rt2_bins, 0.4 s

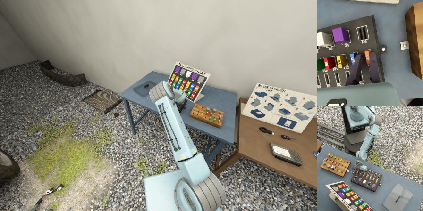R 699 -188 61, 43 -38 -82, -66 -75 0, 19. Base. Head -12 43. Camera 22 168 713, 72 -15 -68, -20 -98 0

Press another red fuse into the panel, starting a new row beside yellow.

0 111 109 154 128 128 128 189 128 128 128 128 128
